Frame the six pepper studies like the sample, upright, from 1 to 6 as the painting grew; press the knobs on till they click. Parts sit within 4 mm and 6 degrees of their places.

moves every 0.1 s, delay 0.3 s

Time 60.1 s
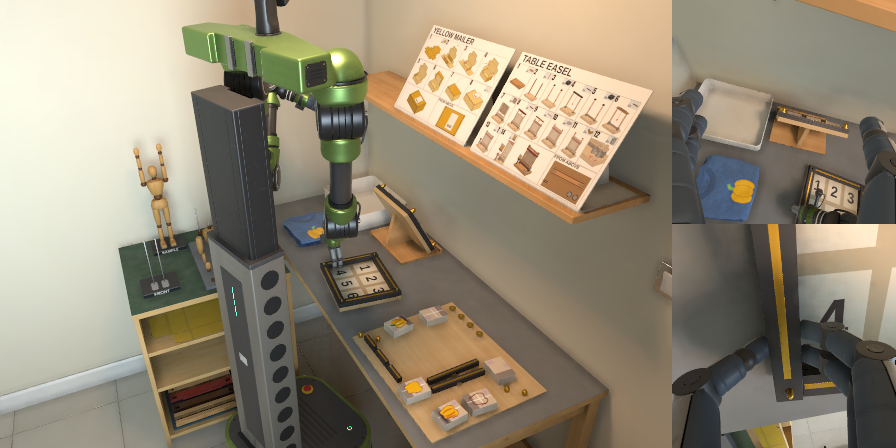C530 R488809705507600498529496404020t500482644i512519646m488518646e496711614 L486673758574555539553489416126t500575645i512426647m488426647e430711697

R500500500
hold
hold
Rt500511496i500489496m500489496
Rt500501500i500499500m500499500
Rt500498500i500501500m500501500
R500500500t500497500i500502500m500502500
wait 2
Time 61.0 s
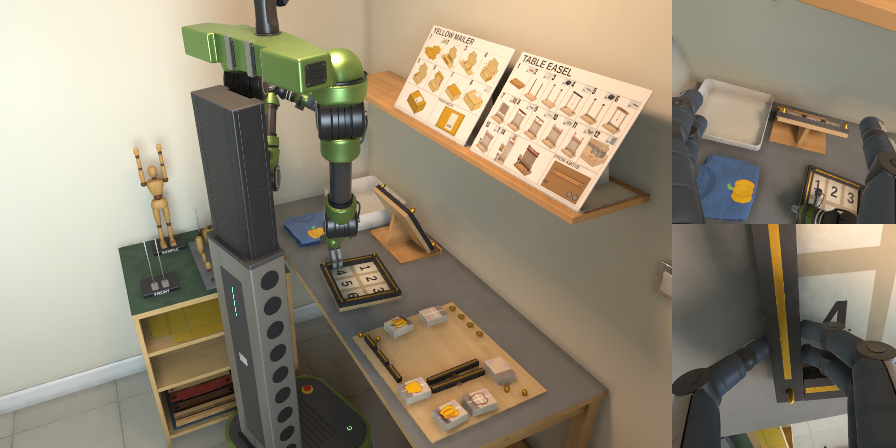C530 R488810705507600498529496404022t500481644i512520647m488520646e496711614 L486673758574555539553489416126t500575645i512426647m488426647e430711697

R500497499
R500493499
R500487499t500501500
R500480499i500499499
R510477496499499497500
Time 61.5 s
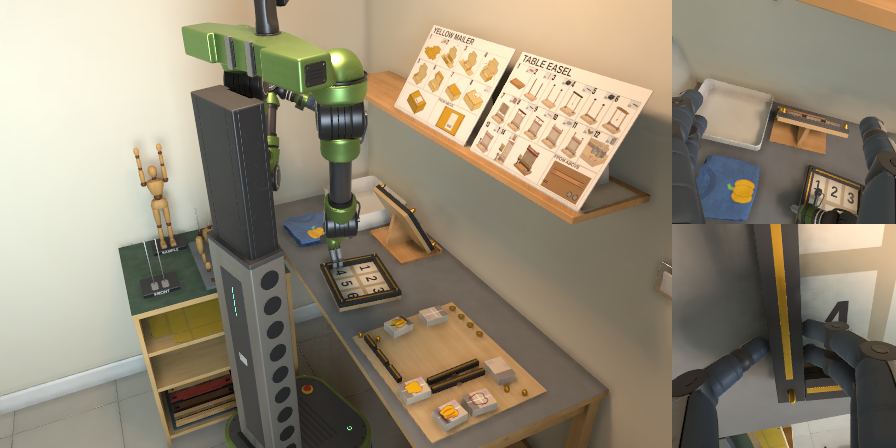C530 R488809705507600498529496404027t500478644i512522647m488522646e496711614 L486673758574555539553489416126t500575645i512426647m488426647e430711697

R529479491497497493500
R550484484495494488500t500499501m500499500
R567489477493492485500t500507498i500494499m500493498
R576492472492490482500t500500501i500500501m500499500
R580494467491489482500t500509497i500493498m500492498
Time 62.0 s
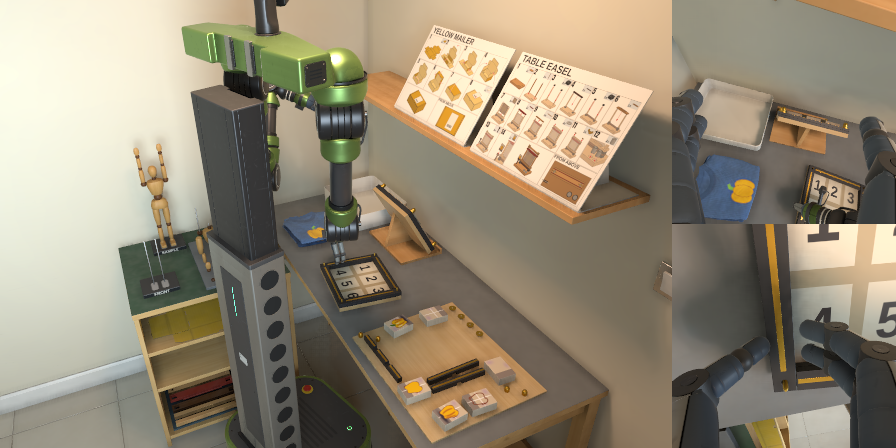C530 R495802704513599496531492405025t500479644i512521646m488522646e498712609 L486673758574555539553489416126t500575645i512426647m488426647e430711697

R579494464490488482500t500497502i500501501m500501501
R578494460488488483500t500504499i500496499m500497499
R576493456487487483500t500495502i500503501m500503501
R574493452486486484500i500502501
R572493447485486485500
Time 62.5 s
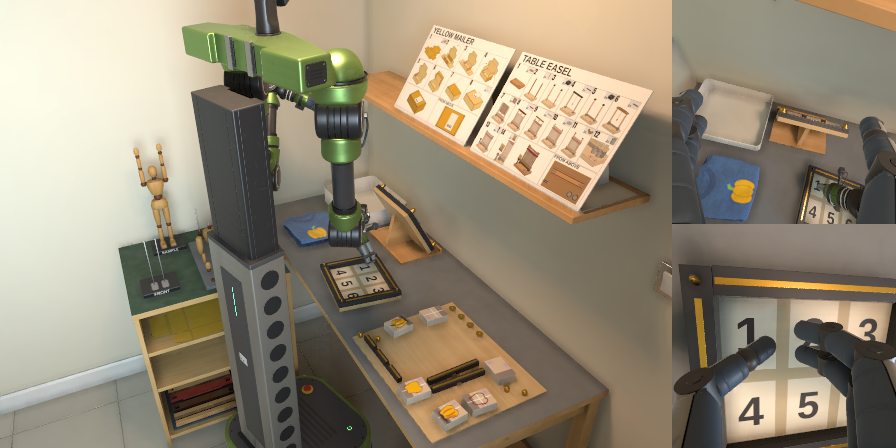C530 R526799692536593489540474412017t500483644i512518645m488517645e501713603 L486673758574555539553489416126t500575645i512426647m488426647e430711697

R569493445484485487500
R566493440482484488500
R562493437481483490500
R558493432480482492500
R553494428479482495500
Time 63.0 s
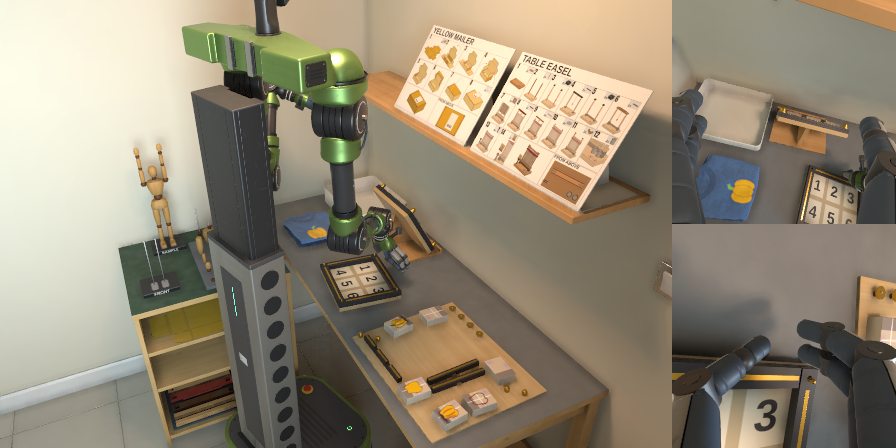C530 R552797675554582482548452426022t500480645i512519646m488519646e501714597 L486673758574555539553489416126t500575645i512426647m488426647e430711697

R547495424478481498500
R541496420478480500500
R532498416478478504500
R523500413478477508500
R511503411479476512500
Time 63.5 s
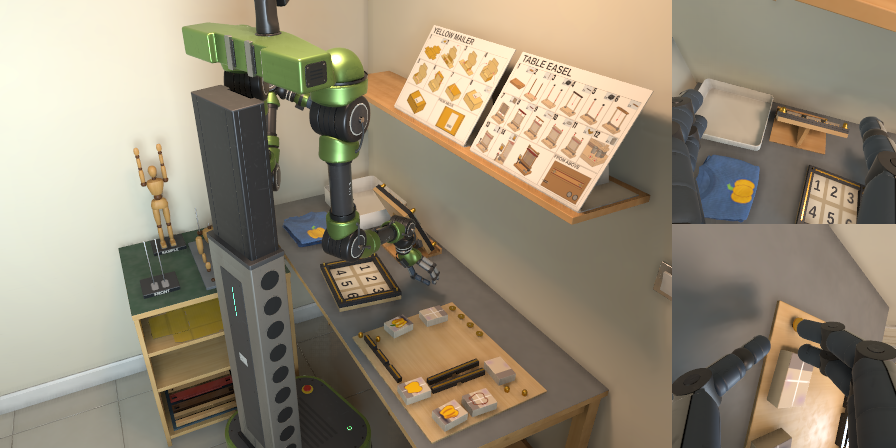C530 R577794646566571476559431459022t500480645i512519646m488519646e498714589 L486673758574555539553489416126t500575645i512426647m488426647e430711697

R500506411480476516500
R487508412483476520500
R474510415486477524500
R462511421491478527500
R449512428495479529500
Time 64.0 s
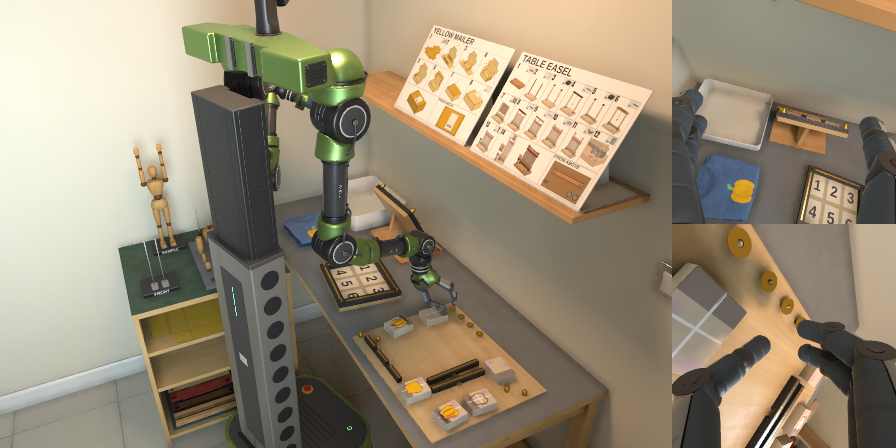C530 R582795613563574478576435500022t500480645i512519646m488519646e490713585 L486673758574555539553489416126t500575645i512426647m488426647e430711697

R439510437500480531500
R430508446504481532500
R424506458509483532500
R420503468513485531500
R422501479516487529500
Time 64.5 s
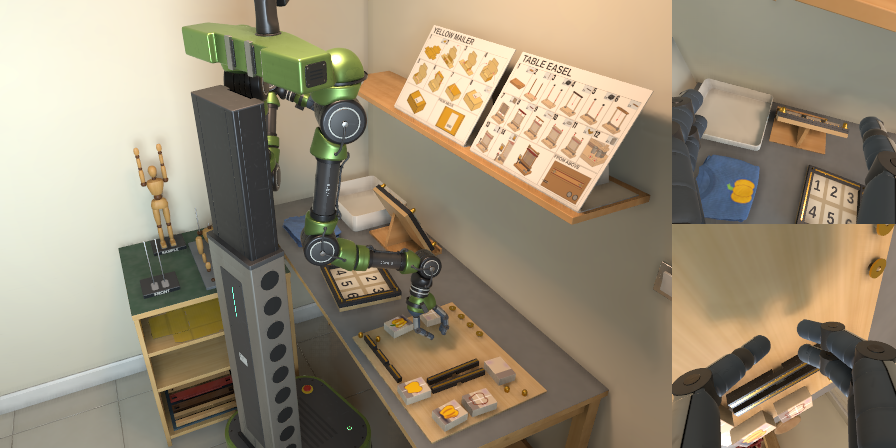C530 R564800585536592488591468528022t500480645i512519646m488519646e480712588 L486673758574555539553489416126t500575645i512426647m488426647e430711697

R428499489518490525500
R439500496517492520500
R453502500514495515500
R467503501510497511500
R482503501506498506500
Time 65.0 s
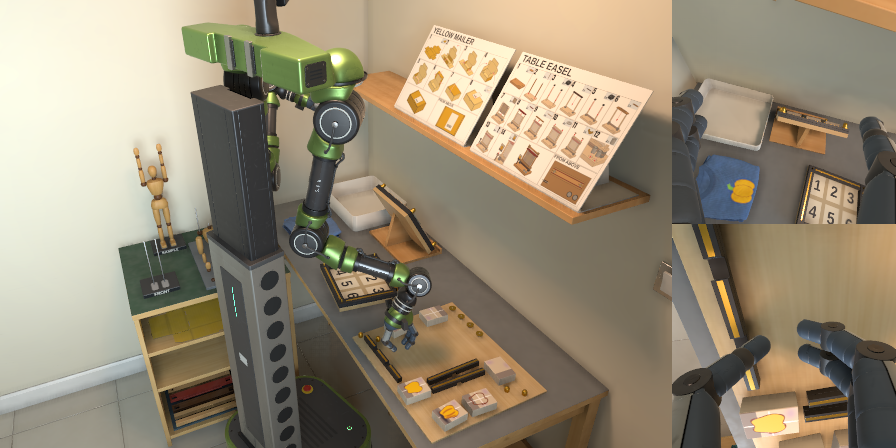C530 R535800577501599510591495541022t500480645i512519646m488519646e473710596 L486673758574555539553489416126t500575645i512426647m488426647e430711697

hold
hold
R499500499
hold
hold
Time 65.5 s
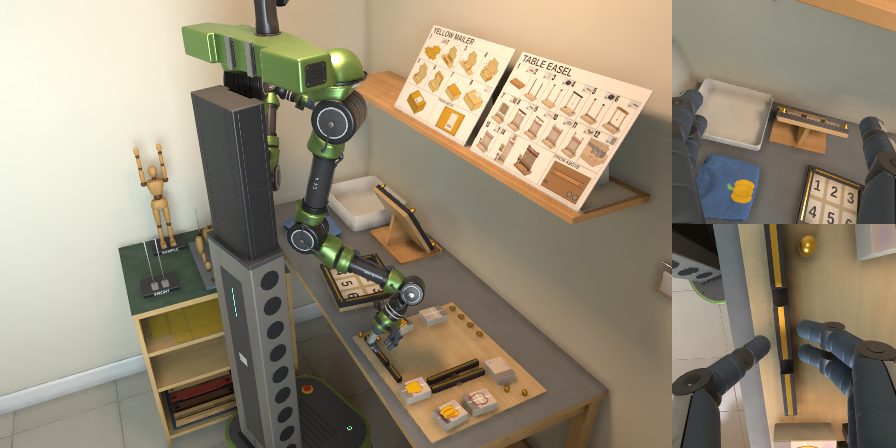C530 R526801577491598519590500544022t500480645i512519646m488519646e473710598 L486673758574555539553489416126t500575645i512426647m488426647e430711697

R499508499
R499517498
R499523498
R499524498
R499521499
R500516499
hold
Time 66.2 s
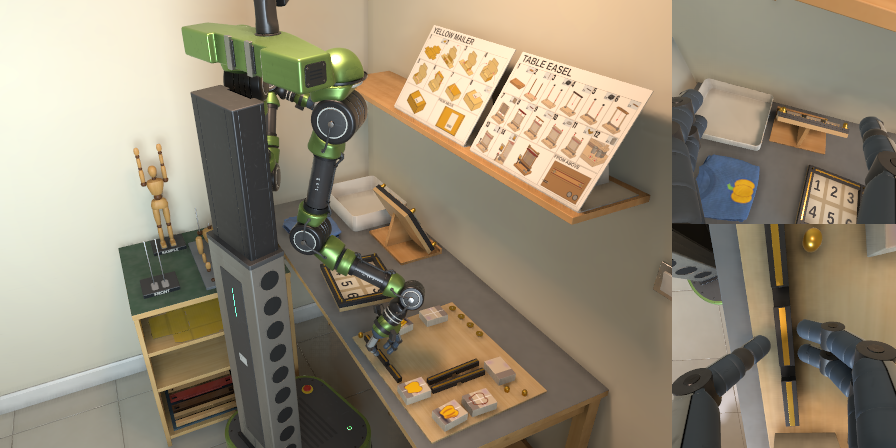C530 R526807577491598519590500544022t500480645i512519646m488519646e476711598 L486673758574555539553489416126t500575645i512426647m488426647e430711697

R499505500
hold
Rt500503500i500496500m500497500
Rt500504500
Rt500504500i500495500m500497501
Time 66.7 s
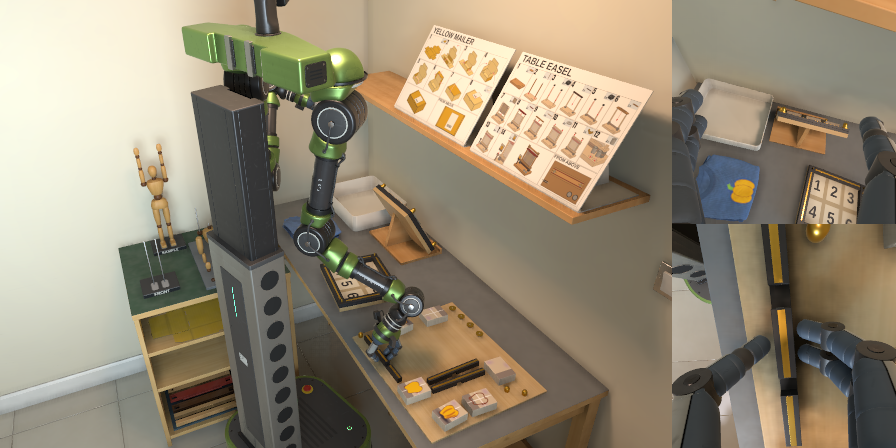C530 R526811577491598519590500544022t500480645i512519646m488519646e478711597 L486673758574555539553489416126t500575645i512426647m488426647e430711697

Rt500504500i500495500m500497500
Rt500504500i500495500m500496500
R499501499500500501500t500499500i500500499m500496500
Rt500499500i500501500m500496501
Rt500503499i500497499m500499500
Rt500509497i500493498m500497498
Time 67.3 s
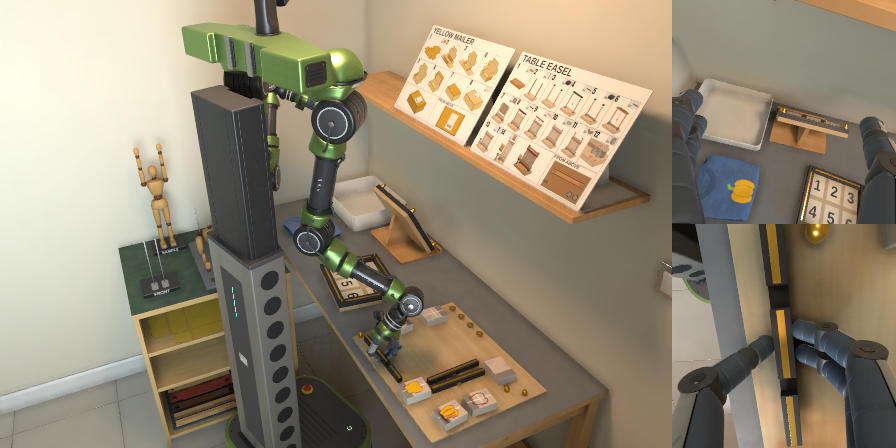C530 R526811577491598519590499544014t500484646i512514647m488516646e477711597 L486673758574555539553489416126t500575645i512426647m488426647e430711697

Rt500513495i500490497m500493497
Rt500513494i500489496m500491496
Rt500512495m500491497
hold
Rt500511496
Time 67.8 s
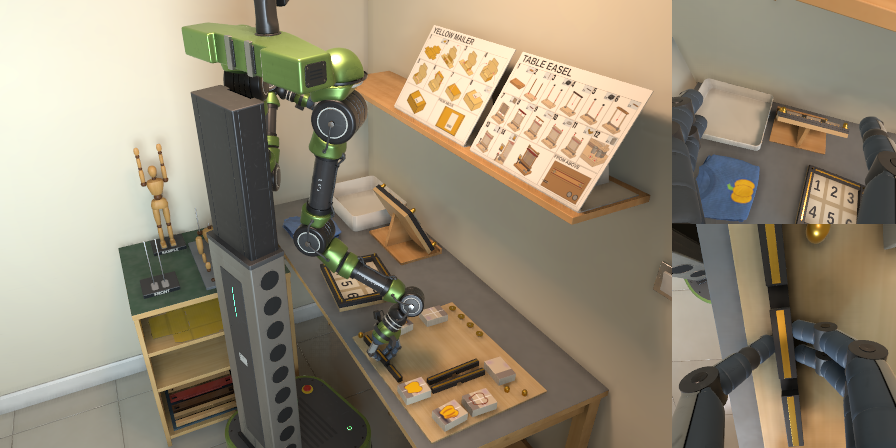C530 R526811577491598519590500544012t500486645i512514646m488515646e478711597 L486673758574555539553489416126t500575645i512426647m488426647e430711697

Ri500488496
hold
hold
R499496499
R500490499
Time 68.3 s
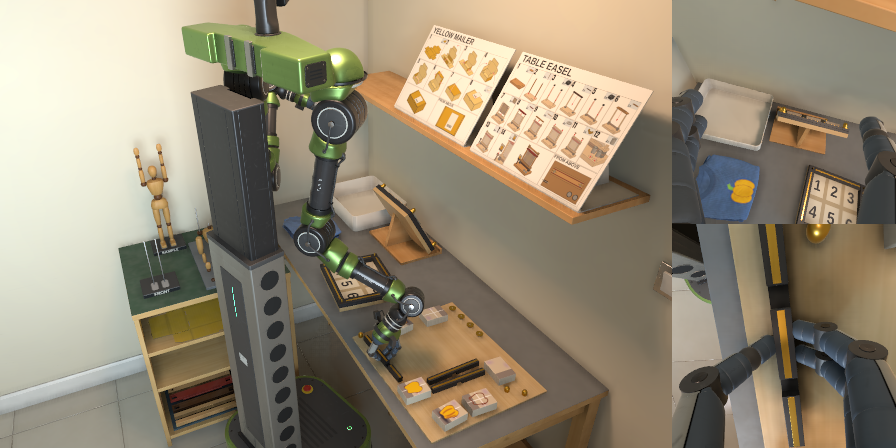C530 R526811577491598519590500544011t500486645i512514646m488515646e478711597 L486673758574555539553489416126t500575645i512426647m488426647e430711697

R503482500500497499500
R508477502500492499500
R515476506501485498500
R523479510501477498500
R530483516502470497500
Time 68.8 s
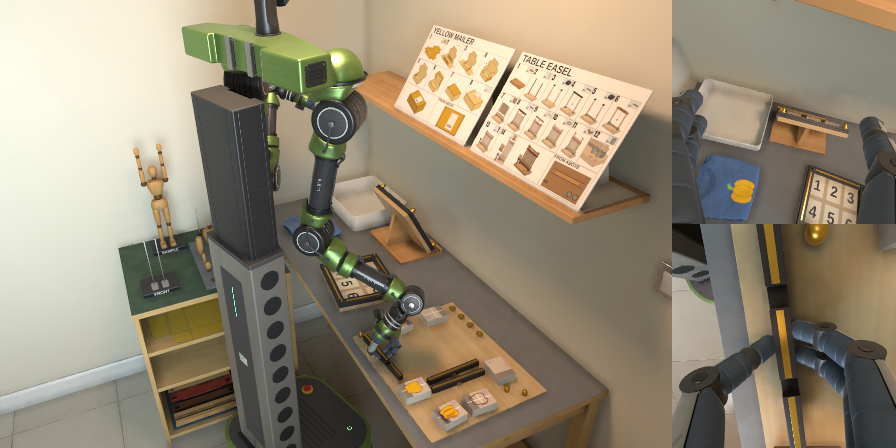C530 R527808577491598518589500545011t500486645i512514647m488515646e476711597 L486673758574555539553489416126t500575645i512426647m488426647e430711697

R534487522502465497500
R535490528503462497500
R534493534503459498500
R532494540503458498500
R530496544503457498500
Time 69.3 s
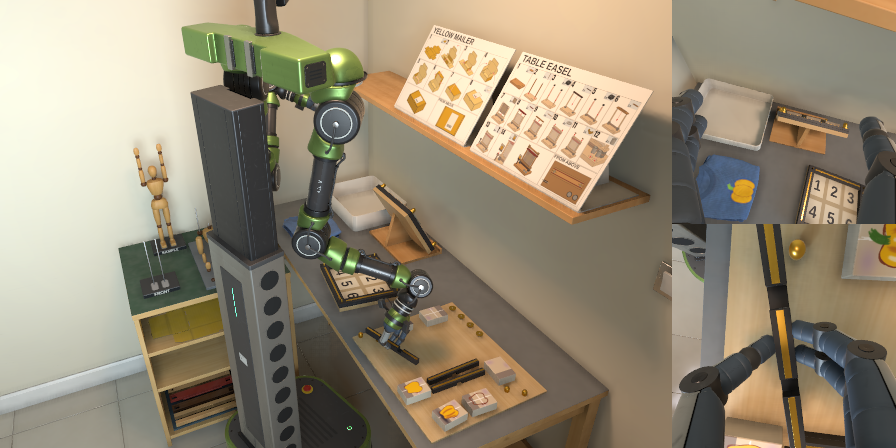C530 R536801583488598516569497572011t500486645i512514647m488515646e477711591 L486673758574555539553489416126t500575645i512426647m488426647e430711697

R526496549503457498500
R522497552502457498500
R517498556502457499500
R512498558502457499500
R507498561502457499500
